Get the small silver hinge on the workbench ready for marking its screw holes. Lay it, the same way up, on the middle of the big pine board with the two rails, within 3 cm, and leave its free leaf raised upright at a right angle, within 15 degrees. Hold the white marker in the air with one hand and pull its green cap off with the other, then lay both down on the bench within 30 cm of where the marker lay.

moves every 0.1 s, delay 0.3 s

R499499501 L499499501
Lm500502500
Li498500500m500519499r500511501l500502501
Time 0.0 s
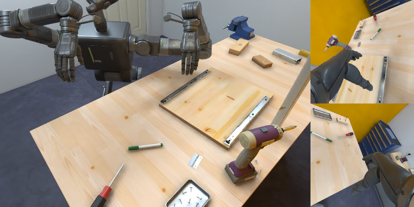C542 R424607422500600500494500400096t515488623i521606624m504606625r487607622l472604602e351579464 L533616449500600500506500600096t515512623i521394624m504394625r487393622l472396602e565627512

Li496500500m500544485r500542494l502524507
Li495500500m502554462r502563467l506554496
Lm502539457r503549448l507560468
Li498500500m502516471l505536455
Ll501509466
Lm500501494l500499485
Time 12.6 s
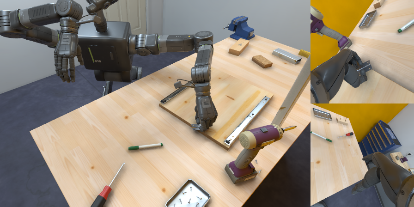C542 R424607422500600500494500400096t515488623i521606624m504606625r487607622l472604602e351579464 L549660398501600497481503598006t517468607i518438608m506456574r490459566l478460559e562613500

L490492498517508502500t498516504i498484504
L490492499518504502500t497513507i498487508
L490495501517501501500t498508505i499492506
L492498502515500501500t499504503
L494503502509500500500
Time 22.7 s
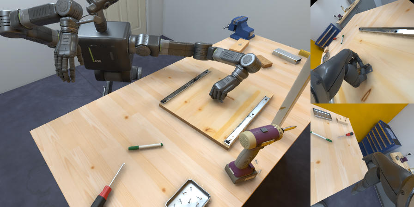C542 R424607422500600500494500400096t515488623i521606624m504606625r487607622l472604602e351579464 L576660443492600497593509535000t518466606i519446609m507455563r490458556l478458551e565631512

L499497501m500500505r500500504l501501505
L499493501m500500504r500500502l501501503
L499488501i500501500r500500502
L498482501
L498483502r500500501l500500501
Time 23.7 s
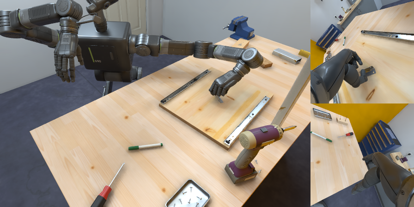C542 R424607422500600500494500400096t515488623i521606624m504606625r487607622l472604602e351579464 L576654443492600496593509535007t517469606i518438608m507456574r490460566l479461560e565628511

L490494494500497500500t500508500i499491499
L480489486500492500500t499510502i498490500
L469486477501486499500t499507501i499493500
L463487473501482499500t499503499
L462489472500480500500t500501499
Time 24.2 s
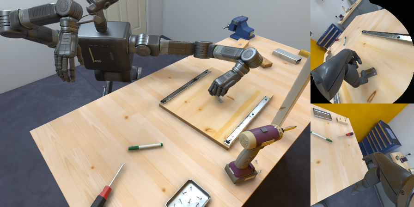C542 R424607422500600500494500400096t515488623i521606624m504606625r487607622l472604602e351579464 L575653441492600497592509537016t517474606i517432607m507456574r490460566l479461560e565628511

L464491473500480500500
L466493475500480500500
L468494476500480500500
L469495477500479500500
L469495477500479500500
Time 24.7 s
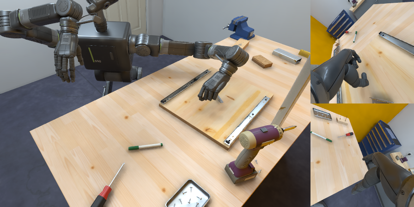C542 R424607422500600500494500400096t515488623i521606624m504606625r487607622l472604602e351579464 L558648428494600496577507563023t517479607i516427608m507456574r490460566l479461560e565629512

L470496477500480500500
L470497477500480500500
L470498478500480500500
L470498478500480500500e497479488
L470498478500480500500e494475484
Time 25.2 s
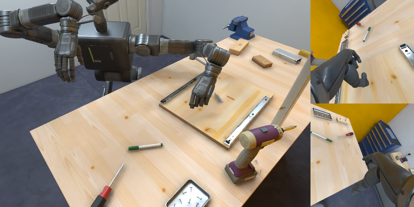C542 R424607422500600500494500400096t515488623i521606624m504606625r487607622l472604602e351579464 L546647417496600496555506583023t517479607i516427608m507456574r490460566l479461560e565626510

L470499477501480499500e492472481
L469499477501480499500e488466477
L468499477500480500500
L467500476500480500500
L466502474500479500500
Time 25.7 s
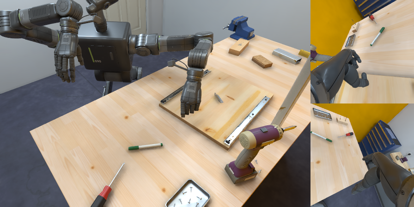C542 R424607422500600500494500400096t515488623i521606624m504606625r487607622l472604602e351579464 L531647404499600496521504598023t517479607i516427608m507456574r490460566l479461560e563614504

L463504472501479500500
L461506470500480500500
L459508468500484500500
L458512468500488500500
L462517472500493500500
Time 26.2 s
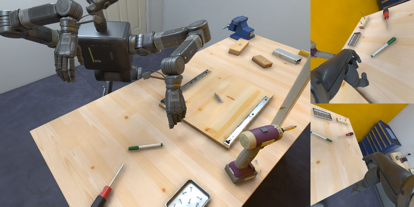C542 R424607422500600500494500400096t515488623i521606624m504606625r487607622l472604602e351579464 L514648391500600498488502599023t517479607i516427608m507456574r490460566l479461560e552595488

L470521478e474507468
L482520487499499500500e489516478
L491517493e497517486
L497510498e500510494
Le499504497
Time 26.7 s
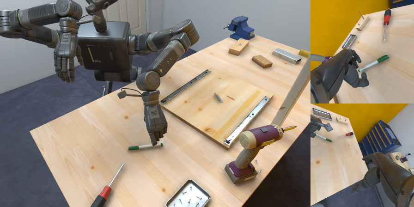C542 R424607421500600500494500400096t515488623i521606624m504606625r487607622l472604602e351579464 L497656377501600498474502596023t517479607i516427608m507456574r490460566l479461560e533588468

hold
hold
hold
L500506498500505500500t501495500i501505500
L501513495499509500500
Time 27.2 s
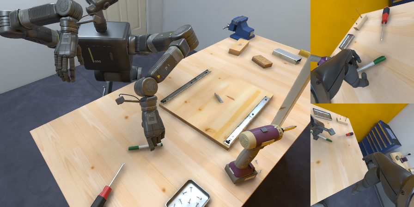C542 R424607422500600500494500400096t515488623i521606624m504606625r487607622l472604602e351579464 L496660375501600498473502596023t517479607i516427608m507456574r490460566l479461560e533592465

L501515496500508500500i500505500
L501511499t500498500i501505500
L499506501500501500500i501505500
L499502501t500498500i501505500
Lt500497500i500505500
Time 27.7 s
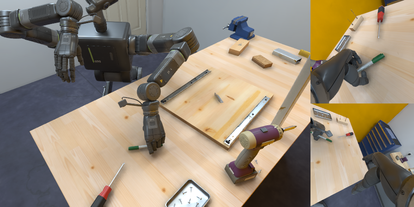C542 R424607421500600500494500400096t515488623i521606624m504606625r487607622l472604602e351579464 L497665374500600498482502598016t518475607i517432608m507456574r490460566l479461560e534595464

Lt500496500i500505500
Lt500496500i500505500
Lt500496500i500505500
Lt500496500i500505500
Lt501496500i501505500
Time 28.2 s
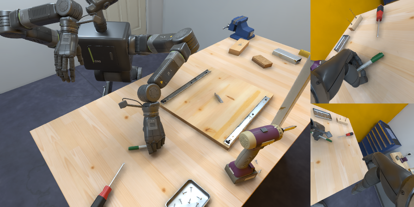C542 R424607422500600500494500400096t515488623i521606624m504606625r487607622l472604602e351579464 L497666374500600497482503598009t517471606i518440608m507456574r490460566l479461560e534596464

Lt501498498i501503498r500500499l500500499
Lt501493496i501507495m500500497r500500497l500500497
Lt501490494i502510493l501500497
Lt501491496i502509495m500500497r500500497l501499497
Lt501490495i502511495m500500497r500500497l501499497
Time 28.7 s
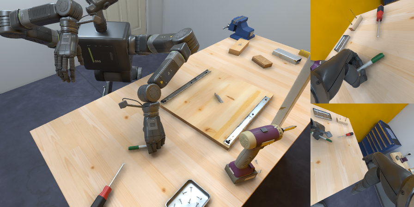C542 R424607422500600500494500400096t515488623i521606624m504606625r487607622l472604602e351579464 L497666374500600497482503598003t518467606i519444608m507456574r490460565l479461559e534596464

Lm500500497r500500497
Lm500500497r500500497l500500498
Rm500499500
Ri498500500m500485500r500492501l500499501 Lm500500497r500499497l500500498
Ri496500500m500453485r500462496l502480507
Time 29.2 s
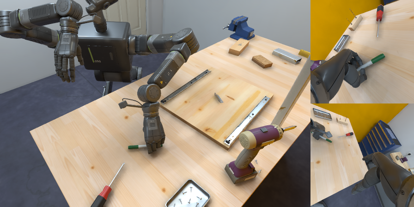C542 R424607422500600500494500400096t515488623i521606624m504606625r487607622l472604602e351579464 L497666374500600497482503598000t518466606i520445607m507456569r490460561l479460555e534596463

Ri495500500m501446465r502438470l505448498 Lm500500497l500499498
Rm502461454r503449450l507439471
Ri498500500m502484466r503477453l505462452 Lm500499498r500499499l500499499
Rl502489465
Rr500500492l500501484
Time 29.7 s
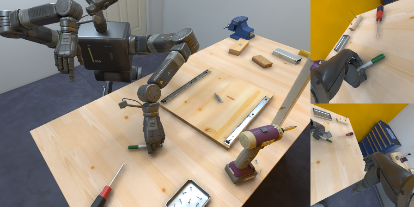C542 R424607422500600500494500400076t515488623i517605624m505552599r488551603l475563606e351579464 L497666374500600497482503598000t518466606i519445607m507456564r490459557l478459552e534596464

Lr499498499
R499502498t500505501i500495501r500500499l500500497 L499495502
R500506492500498501500t500511502i500489502 L498487502
R500512485500497502500t500512501i500488501 L494476505498500500500
R500517479500495503500t500511499i500487494 L487467511496500499500
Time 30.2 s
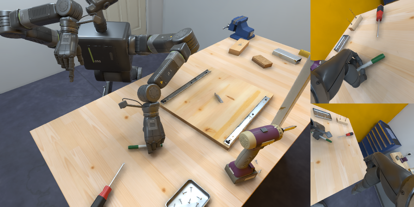C542 R424607422500600500494500400071t515488623i515605624m506543575r490540567l479539561e351579464 L497666374500600497482503598001t518466606i519445607m507455563r490457556l478459551e534596464

R500520476499494503500t500510493i500489489 L481467517492500498500
R501522474499492504500t500511486i501489483 L476471521487500497500
R501522475499492504500t500511484i500493490 L476479522483500497500
R502523474499492504500t500504491i500496494 L476484522481500497500
R503522475499493504500t500502497i499500500 L476488521480500497500
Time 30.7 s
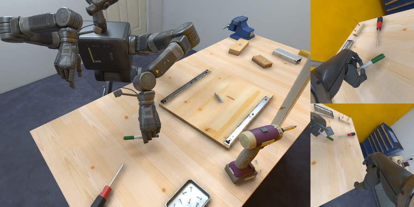C542 R425613414496600500500500400044t515505623i515585619m506543575r490540566l478539560e352583461 L493656377502600492482508598001t518466606i519445607m507455563r490457556l478459551e534591467

R503523475500493504500t500508499i501492498m500500498r500500498l501500499 L475491522480500497500
R504523476500494504500t500502498i500499499m500500499r499500500l501500500 L475492521481500497500e495504492
R505524477499495503500t501508497i501493497m500500499r500500499l500500499 L476493520484500497500e496510488
R507524478499496502500t501498499i500503500m500500501r500500501l500500501 L479494518487500498500e496512487
R508525480t500498500 L483495515490500499500e495509489
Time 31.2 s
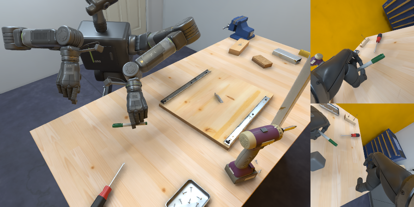C542 R427626400488599499514501401025t516519608i516574608m506543574r490540565l479539559e356590456 L480648386508591459484541590001t518466606i519445607m507455563r490457556l478459551e535586471

R509523483 L488496511493500499500e496508491
R511520488 L493498506e497505494
R511516492
R510512497
R506507500
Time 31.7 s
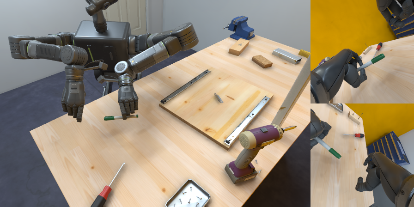C542 R431638389486599498518501402027t516518607i516576607m506543574r490540566l479539560e362597452 L472645392510582443485558580001t518466606i519445607m507455563r490457556l478459551e533590466

hold
hold
R499499501 L499498501
hold
hold
hold
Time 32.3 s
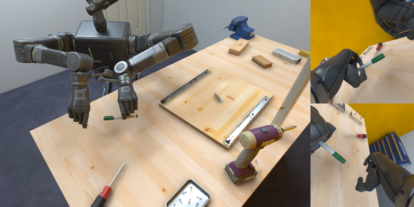C542 R434643388486599498518500402027t516518607i516576608m506543574r490540566l479539560e366600450 L472646393511582443485558580001t518466606i519445607m507455563r490457556l478459551e533591465

R499498502
R498497502
hold
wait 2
R512500503t501503500i500497500
R526501505t501506500i500495500
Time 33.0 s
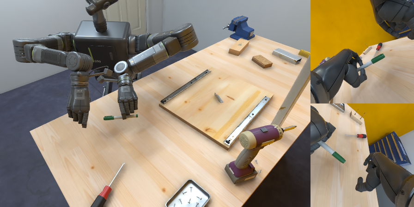C542 R434642388486599498518500402027t516518607i516576608m506543574r490540566l479539560e366600450 L472645393511582443485558580001t518466606i519445607m507455563r490457556l478459551e533591465

R538503507i500495500
R539504507i500496500
R534506506
R526506505499500499500i500499500
R517505504t499499499i500498499l500500499
R510503503t500506497i501492497m500500498r500500498l500500498
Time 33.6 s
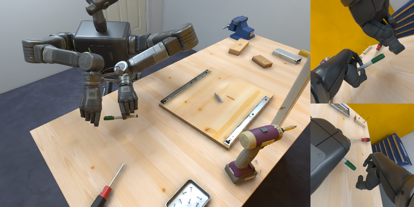C542 R444643390486599498518500402019t517523607i517571608m506543574r490540566l479539560e377600450 L472646393511582443485558580001t518466606i519445607m507455563r490457556l478459551e533591465

R504501502t500501500i500498500m499500500r500500499l500500499
Ri499503502r500500501l500500501
Ri499505502m500500501r500500501
hold
hold
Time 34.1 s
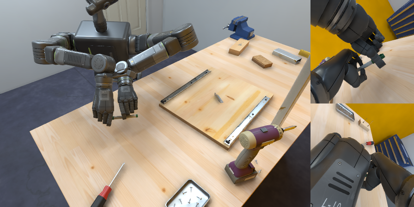C542 R455646391487599497518500402013t517526605i518565606m506543573r490540565l479539559e384602450 L472646393511582443485558580001t518466606i519445607m507455563r490457556l478459551e532591465

Rt501505500i501495500
hold
Ri501495500
Ri500495500
Ri500495500
Rt500502500i501495500
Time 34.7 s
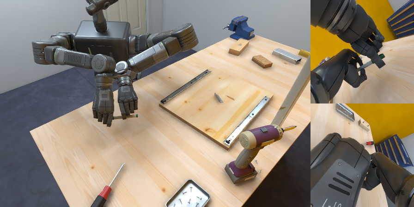C542 R455646391487599497518500402011t517528607i518566608m506543574r490540566l478539560e384602450 L472646393511582443485558580001t518466606i519445607m507455563r490457556l478459551e532591465

Rt500503500i501495500
Rt500504500i501495500
Rt500499499i500499499
Rt501511494i502489493m500500499r500500498l501500498
Rt503523486i504480484m500500497r500500497l501500497
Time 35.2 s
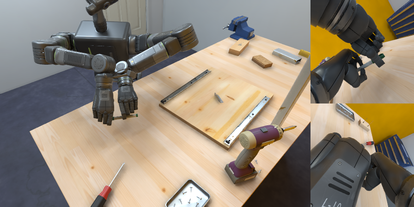C542 R455646391487599497518500402005t518531607i519559608m506543574r490540566l478539560e384602450 L472646393511582443485558580001t518466606i519445608m507455563r490457556l478459551e532591465

Rt504530480i506475479r500500497
Rt504528481m500500497r500500497l501500497
Rt504528481i506473478m500500497r500500497
Rt505527482m500500497r500500497l501500498
Ri507472477m500500497r500500497l500500498
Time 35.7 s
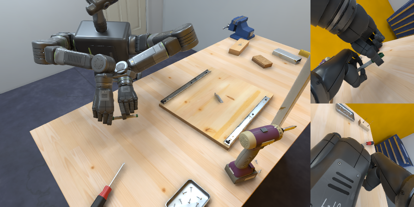C542 R455646391487599497518500402001t517534605i519557607m506543572r490540563l479539557e384602450 L472646393511582444485557581001t518466606i519444608m507455563r490457556l478459551e532591465

hold
Ri507472476m500500497r500501497l500501498 Lt502487493i503514491
Lt503478486i504522483m500500501r500500501l500500501
R498499501m500500497l500501498 Lt504472479i507526477
R497499501 L500498501
R496499500m500501498r499501499l500501499 Lt504471479i507527477r500500499l501500499
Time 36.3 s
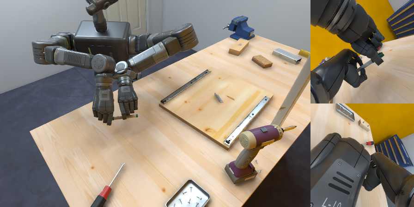C542 R455646391487599497518500402000t517536605i518558608m506543567r491540559l479539554e384602450 L472646393511582444485557580001t518466606i519444608m507455563r490457556l478459551e532591465

R494499500 L502498501m500500499
R492499500 L503499502
R489499499m500501500r500502499l500501500 L505499502
R485499498 L507499502
R482499497 L509499501
